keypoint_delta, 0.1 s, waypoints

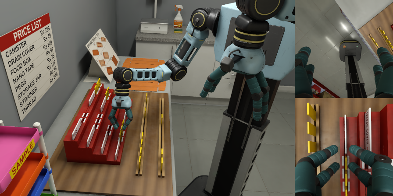R -93 643 831, -3 92 -39, -100 0 6, 18, tips 19 -17 131, 19 17 131, -19 16 131, -19 -16 131. L 210 282 473, 0 100 0, -73 0 68, 112, tips 19 66 131, 19 -66 131, -19 -66 131, -19 66 131. Base. Camera 774, 2 51 86, 100 -4 0

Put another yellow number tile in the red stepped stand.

R550492415497499500506500498t500500500i500499500m500500500r500500500 L501500500499500499499500499 B500500500
